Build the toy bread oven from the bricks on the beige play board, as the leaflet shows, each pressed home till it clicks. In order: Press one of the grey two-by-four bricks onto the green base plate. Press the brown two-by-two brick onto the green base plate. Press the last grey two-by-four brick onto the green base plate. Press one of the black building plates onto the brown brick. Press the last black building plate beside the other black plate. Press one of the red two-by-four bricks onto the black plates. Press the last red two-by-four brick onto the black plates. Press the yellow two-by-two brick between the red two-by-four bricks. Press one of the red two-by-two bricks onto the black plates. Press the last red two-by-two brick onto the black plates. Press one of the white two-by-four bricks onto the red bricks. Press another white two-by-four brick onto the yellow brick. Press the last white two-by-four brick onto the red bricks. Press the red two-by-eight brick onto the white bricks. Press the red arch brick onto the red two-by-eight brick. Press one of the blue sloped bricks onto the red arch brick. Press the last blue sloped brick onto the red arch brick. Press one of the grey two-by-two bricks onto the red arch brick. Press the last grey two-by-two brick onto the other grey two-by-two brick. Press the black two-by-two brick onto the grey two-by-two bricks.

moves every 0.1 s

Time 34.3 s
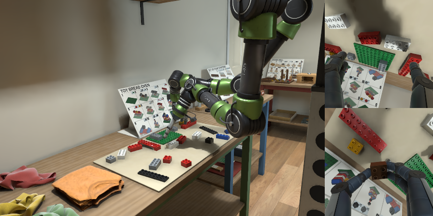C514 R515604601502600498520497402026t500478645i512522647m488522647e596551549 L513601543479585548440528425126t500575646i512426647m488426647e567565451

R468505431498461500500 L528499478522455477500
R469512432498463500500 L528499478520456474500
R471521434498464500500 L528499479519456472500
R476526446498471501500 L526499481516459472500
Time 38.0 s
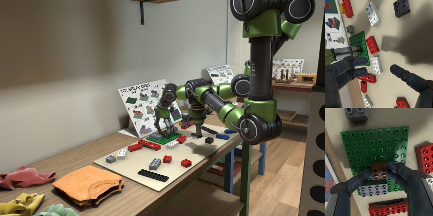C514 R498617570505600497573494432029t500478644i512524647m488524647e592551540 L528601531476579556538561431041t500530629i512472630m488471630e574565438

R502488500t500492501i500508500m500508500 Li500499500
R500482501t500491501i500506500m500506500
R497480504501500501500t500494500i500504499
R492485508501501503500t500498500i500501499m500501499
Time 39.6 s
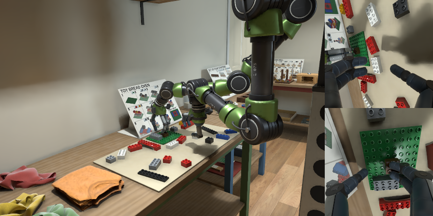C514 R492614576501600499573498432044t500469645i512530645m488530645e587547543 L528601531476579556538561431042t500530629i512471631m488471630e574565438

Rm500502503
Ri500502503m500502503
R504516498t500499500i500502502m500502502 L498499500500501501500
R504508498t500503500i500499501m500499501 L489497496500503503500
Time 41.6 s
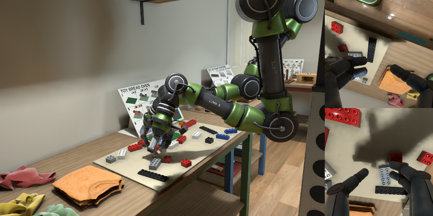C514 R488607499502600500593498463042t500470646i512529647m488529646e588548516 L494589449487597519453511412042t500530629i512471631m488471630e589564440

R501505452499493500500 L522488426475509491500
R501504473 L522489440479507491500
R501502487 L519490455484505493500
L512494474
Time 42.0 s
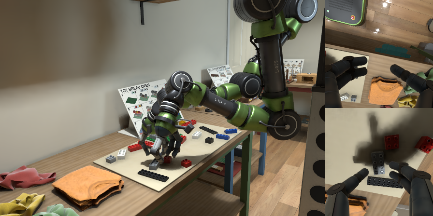C514 R487608490502600499595498468042t500470646i512529647m488529646e585545511 L499586429495600498446496416042t500530629i512471631m488471630e591563443

L507496488495501498500
hold
L502499499
hold
hold
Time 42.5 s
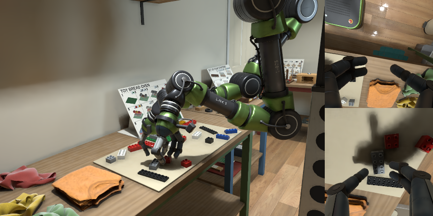C514 R487608490502600499595498468042t500470646i512529647m488529646e585545511 L500585427497600495446494416042t500530629i512471631m488471630e592563444

R502511501
R503522501
R503528501
R502525501501499500500
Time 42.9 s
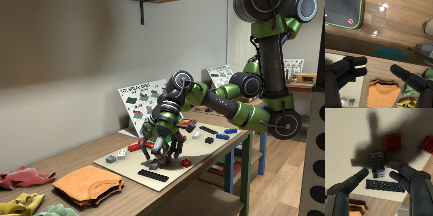C514 R488614490502600499595498468043t500470646i512529647m488529646e585545511 L500585427497600495446494416042t500530629i512471631m488471630e592563444

R501516500
hold
R501502500
hold
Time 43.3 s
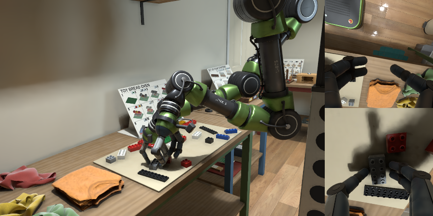C514 R488618490502600500595498469043t500470646i512529647m488529646e584544510 L500585427497600495446494416042t500530629i512471631m488471630e592563444

hold
Rt500505500i500496500m500496500
Rt500506500i500495500m500495500
Rt500506500i500495500
Rt500506500i500495500m500495500
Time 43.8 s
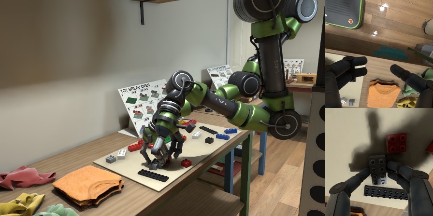C514 R488618490502600500595498469033t500475646i512525647m488525646e584544510 L500585427497600495446494416042t500530629i512471631m488471630e592563444

Rt500506500i500495500m500495500
Rt500506500i500495500
Rt500504499i500498500m500498500
Rt500510496i500493498m500494498
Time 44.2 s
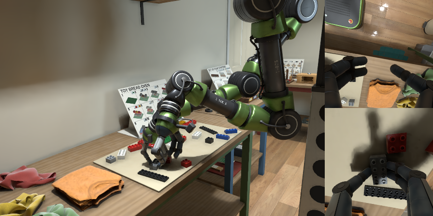C514 R488618490502600500595498468028t500478646i512523647m488523647e584544510 L500585427497600495446494416042t500530629i512471631m488471630e592563444

Rt500515493i500489496m500489496
Rt500516493i500487495m500487495
R501498500t500516494i500486495m500486496
R501491500
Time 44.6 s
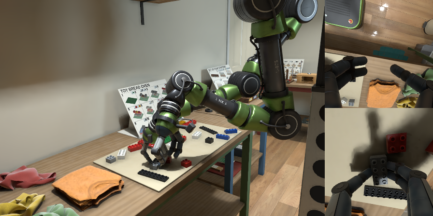C514 R488618490502600500595498469026t500480645i512523646m488523646e584544510 L500585427497600495446494416042t500530629i512471631m488471630e592563444

R502483504500503500500
R504472520500512500500
R507465538500524501500
R509466555499534501500
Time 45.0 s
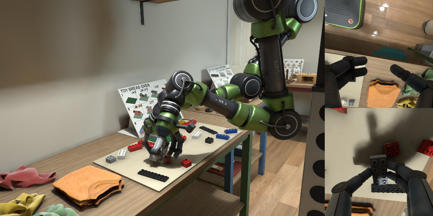C514 R489611495502600499591498458026t500480645i512523646m488523646e586546512 L500585427497600495446494416042t500530629i512471631m488471630e592563444

R511473565500540501500
R511480570500543500500
R511486572500545500500
R511490573500546500500
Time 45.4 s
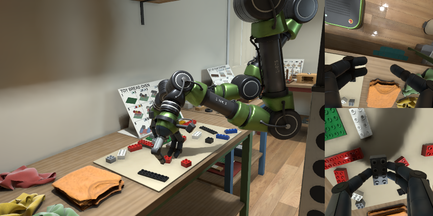C514 R493603520500600498556498417026t500480645i512523646m488523646e589549519 L500585427497600495446494416042t500530629i512471631m488471630e592563444

R512493574500546500500
R512496574500546500500
R512498574499546500500
R511500574499546500500
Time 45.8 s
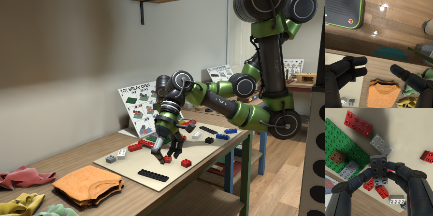C514 R498602544498600497507497400026t500480645i512523646m488523646e587548527 L500585427497600495446494416042t500530629i512471631m488471630e592563444

R511503574499546499500
R511506573499545499500
R512511572499544499500
R511519569499542499500
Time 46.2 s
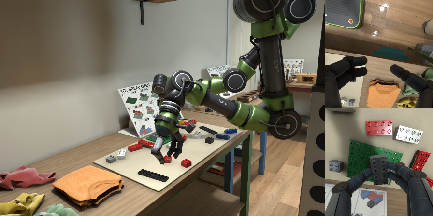C514 R502604568497600496456495410026t500480645i512523646m488523646e582544538 L500585427497600495446494416042t500530629i512471631m488471630e592563444

R510526562499538499500
R508527543499527499500
R506523523
R503514508
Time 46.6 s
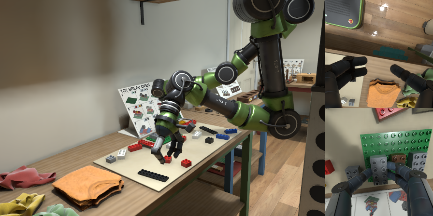C514 R504613581497600496432495427026t500480645i512523646m488523646e575536547 L500585427497600495446494416042t500530629i512471631m488471630e592563444

hold
Rt500515495m500486495
hold
hold
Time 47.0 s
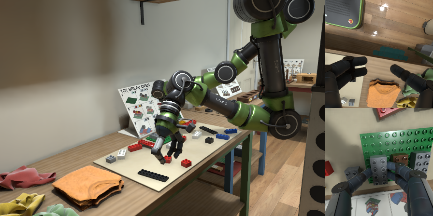C514 R504614582497600496432495427026t500479645i512522646m488522646e575535548 L500585427497600495446494416042t500530629i512471631m488471630e592563444

R501502502500500501500
R500503503500500502500
R501503502
R501502501
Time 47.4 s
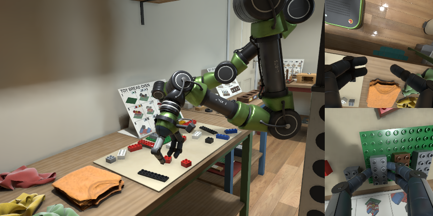C514 R504615582495600496432494427026t500479645i512522646m488522646e575536548 L500585427497600495446494416042t500530629i512471631m488471630e592563444

R501502500
R501502500
R501502500
R501502500
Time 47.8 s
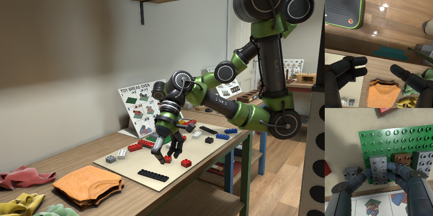C514 R504616582495600496432494427026t500479645i512522646m488522646e575535548 L500585427497600495446494416042t500530629i512471631m488471630e592563444

hold
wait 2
Rt500511497i500490497m500490497
R502500500t500504499i500496499m500496499
Rt500499500i500501500m500501500
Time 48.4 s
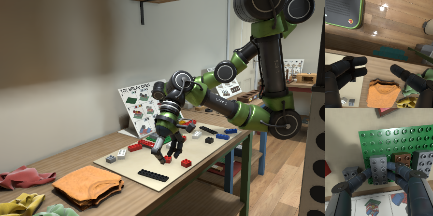C514 R504616582495600496432494427026t500479645i512522646m488522646e574535548 L500585427497600495446494416042t500530629i512471631m488471630e592563444

R502499500t500498500i500502500m500502500
R502492500t500497500i500503500m500503500
R502485500t500497500i500503500m500503500
R503481502i500503500m500502500
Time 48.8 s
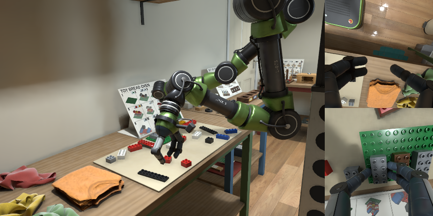C514 R504614582495600496432494427033t500476645i512525646m488526646e575536548 L500585427497600495446494416042t500530629i512471631m488471630e592563444

R506482505501501499500t500498500i500501500
R510489511503500497500t500498500
R513497514504500496500t500498500
R511504512503500496500
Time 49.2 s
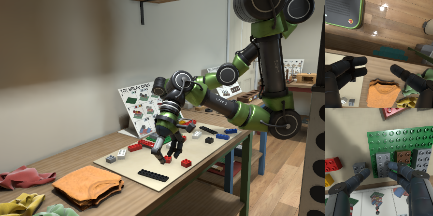C514 R506610585497600498432496427036t500473645i512527646m488527646e577538548 L500585427497600495446494416042t500530629i512471631m488471630e592563444

R507509507
R503514503501500499500
R502517500
R502518499i500501501
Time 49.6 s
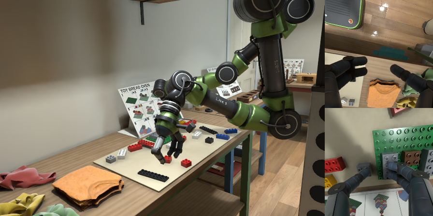C514 R508613587499600500432499427036t500472645i512525645m488525646e576536549 L500585427496600495446494416042t500530629i512471631m488471630e592563444

R503520500m500502501
R503519500i500504502m500504502
Ri500506503m500505503
Rm500506503
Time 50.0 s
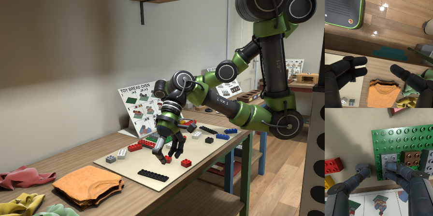C514 R508614587498600499432498427033t500472645i512523644m488523644e575535550 L501585426496600495446494416042t500530629i512471631m488471630e592563444

Rt500500501i500507504m500507504 L498500502
Ri500508504m500508504
Ri500509504m500509504
R503512501t500496501i500513504m500513504 L496500508
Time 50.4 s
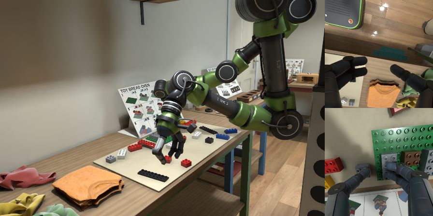C514 R508614587498600499432498427033t500472645i512523645m488523645e575535550 L501585426496600495446494416042t500530629i512471631m488471630e592563444

R503501501i500515504m500515504 L492500518
R503492501501501499500t500495501i500516504m500516504 L486504534
R501487501502502500500i500515503m500515503 L479510552
R496483509503510506500t500500499i500513502m500513501 L475518564
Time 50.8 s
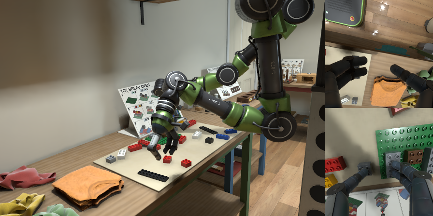C514 R508612588498600499431498427049t500468646i512535649m488535649e577538549 L497587436497600494446493416042t500530629i512471631m488471630e588564441

R491480523505522515500i500506500m500504499 L474524570501501500500
R488479537507533523500i500496499m500495498 L475531571
R488478547508539527500i500491498m500491498 L476538570
R491478548507539526500i500491498m500492499 L480541558
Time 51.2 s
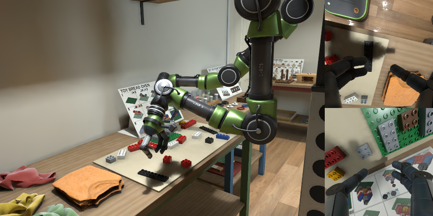C514 R503605600476596513412484456047t500469645i512534648m488533647e581540552 L488598462497600494446493416042t500530629i512471631m488471630e576565441

R496479543505535522500 L486539541
R499483531504526516500i500497499 L493530522
R501489518502515509500 L498518509
Ri500499500
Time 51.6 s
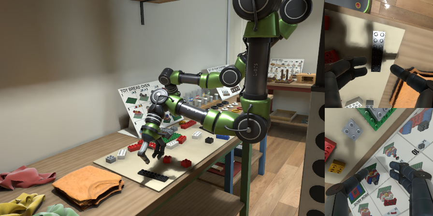C514 R503600610466590526407470481044t500469645i512530646m488530647e584541555 L486608470497600495446494416042t500530629i512471631m488471630e571565444

hold
L501501500500500500500
hold
hold
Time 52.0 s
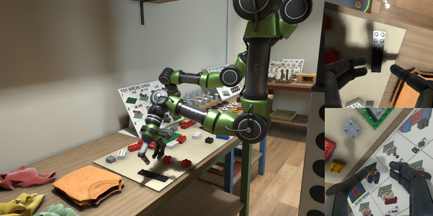C514 R503600611465590526407470481044t500469645i512530647m488530647e584541556 L486608470497600495445494416042t500530629i512471631m488471630e571565444

R501504500e499504500 L501504500e499505501
R502510499e499510500 L501510500e499511501
R502515499e499515500 L501515499e499516501
R501514499e499514500 L501513500e499515501
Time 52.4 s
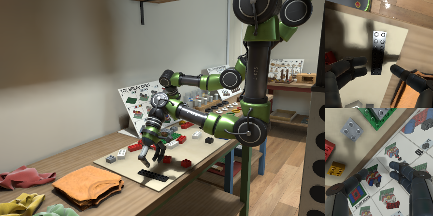C514 R503602611465590526407470481044t500469645i512530647m488530647e584544556 L486611470497600495445494416042t500530629i512471631m488471630e571568444

R501508500
L501503500
hold
hold
L502512499
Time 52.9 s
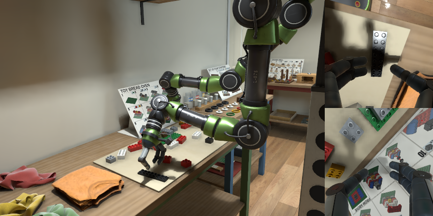C514 R503604611465590526407470481044t500469645i512530647m488530647e584546556 L486613470497600495445494416042t500530629i512471631m488471630e571571444

L502524500
L502529500
L502526500
L501516500
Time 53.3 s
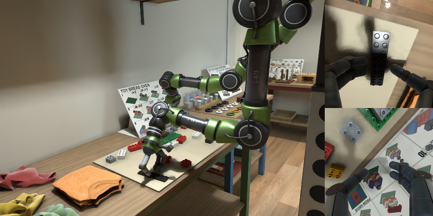C514 R503604611465590526407470481044t500469645i512530647m488530647e584546556 L486620470497600495446494416042t500530629i512471631m488471630e571571443

L501508500
hold
hold
hold
Lt500496500i500504500m500504500
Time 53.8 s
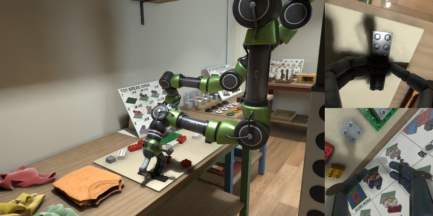C514 R503604611465590526407470481044t500469645i512530647m488530647e584546556 L486623470497600495445494416042t500530629i512471631m488471630e572571443

Lt500495500i500505500m500505500
Li500505500
Lt500495500i500505500m500505500
Lt500495500i500505500m500504500
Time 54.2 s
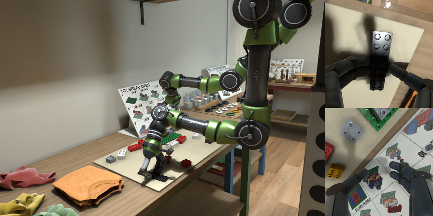C514 R503604611465590526407470481044t500469645i512530647m488530647e584546556 L486623470497600495445494416033t500525629i512475630m488476630e572571443

Li500505500m500504500
Lt500495500i500505500m500504500
Lt500500501i500500501m500504500
Lt500498499i500501499m500501500
L501500499t500497498i500502498m500501499
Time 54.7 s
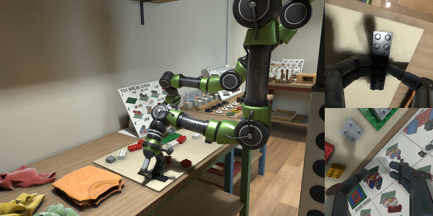C514 R503604611465590526407470481044t500469645i512530647m488530647e584546556 L486623470497600495445494416024t500520629i512479631m488480631e572570443

R501497500500500501500 L501499499t500497498
R502488500501501505500 L501493500t500497499i500503499m500503499
R505478500503503512500 L501485504500502500500
R512466501504509524500 L501475521500511500500
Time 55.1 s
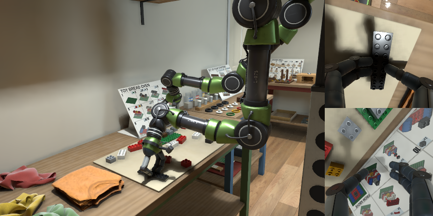C514 R503602611461588528408465482044t500469645i512530647m488530647e587549555 L486621470497600495445494417021t500519628i512481630m488481630e572571443

R520457503503516534500 L502470541500520500500t500496498i500503499
R530453505497524538500 L502471560501529499500m500503499
R537452508489531538500 L503476571501533499500t500495498i500504499
R541455510480535534500 L503483576501536499500m500504499
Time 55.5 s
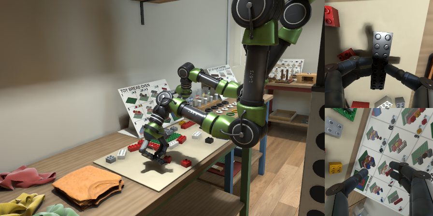C514 R510587612439568540426432502044t500469645i512530647m488530647e604561549 L487612487496600496424495435021t500519629i512481630m488481630e568570446

R543460511473536531500 L502487578501537499500t500494497i500505498
R543465512468536528500 L502490578501538499500m500505498
R544469512464536525500 L503492578501538499500
R544473512462535523500 L503494578502538500500
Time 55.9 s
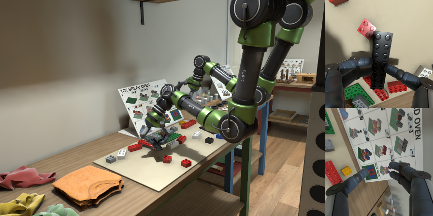C514 R526573616435560547470423556044t500469645i512530647m488530647e615565549 L489609516496600498403496478021t500519629i512481630m488481631e562570454

R544475512461534521500 L503495579502538500500
R543478511460535519500 L503497579502538500500
R542479511460535518500 L502498579502538500500
R542481511460537515500 L502500578502538501500
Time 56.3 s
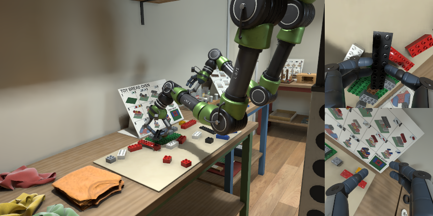C514 R541566620439565545516454588044t500469645i512530647m488530647e622566552 L491608543496600500402496521021t500519629i512481630m488481630e557567465

R542482511460538512500 L502502578502537501500
R541483511461539509500 L502506577502537501500
R540484511462540506500 L502509575502536501500
R535487509467538504500 L501513558502528501500
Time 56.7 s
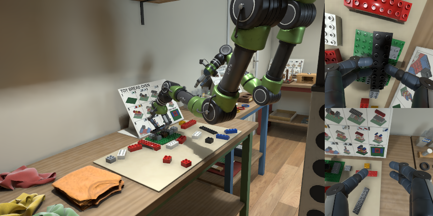C514 R553562623448576540554493584044t500469645i512530647m488530647e627566553 L492609565496600502417495555021t500519629i512481630m488481630e551562479

R529489507474533502500 L501515537502518501500
R519493503483522500500 L500513517501509501500
hold
R504498499
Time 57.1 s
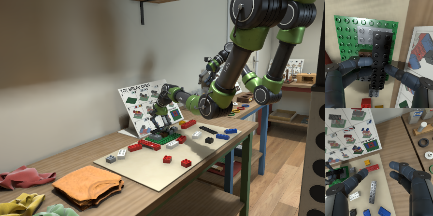C514 R561559624458584534576512564044t500469645i512530647m488530647e628566554 L493614575495600503427494568021t500519629i512481630m488481630e549559485

hold
L500500499501500500500
hold
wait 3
R500499497 L499499498
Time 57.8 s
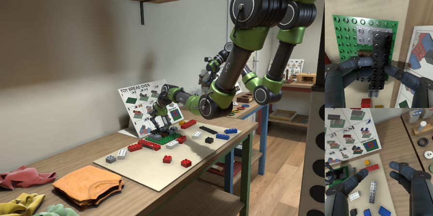C514 R561559625458584534576512563044t500469645i512530647m488530647e628566554 L493614575495600504427494568021t500519629i512481630m488481630e549559484

hold
hold
L500499498
hold
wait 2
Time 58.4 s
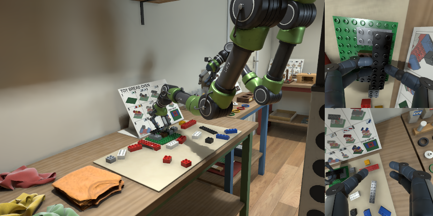C514 R561559624458584534576512563044t500469645i512530647m488530647e628566554 L492614575495600504427494568021t500519629i512481630m488481630e549559484

L498500498499499499500
L496501497498499498500
hold
L498501498
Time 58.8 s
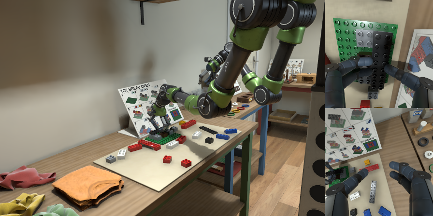C514 R561559624458584534576512563044t500469645i512530647m488530647e628566554 L492614575497600502426496568021t500519629i512481630m488481630e548558485

L500501499500500499500
hold
L500501499
L500501499
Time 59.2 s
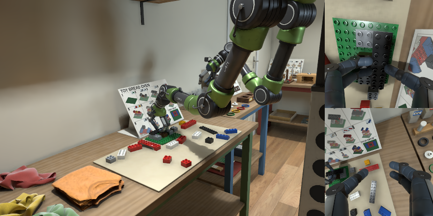C514 R561559624458584534576512563044t500469645i512530647m488530647e628566554 L491615574498600502426497568021t500519629i512481630m488481630e548558485

L500502499
L500502499
hold
R500499499
hold
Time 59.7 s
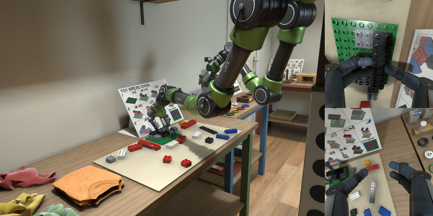C514 R561559624458584534576512563044t500469645i512530647m488530647e628566554 L491616575498600502426497567021t500519628i512481630m488481630e547558485

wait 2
Lt500495498m500503499
L501500498t500498499i500502499m500501499
Lt500501500i500499500m500499500
L501499498t500502500i500498500m500498500
L501497498t500504500i500496500m500496500
L500494499t500505500i500495500m500495500
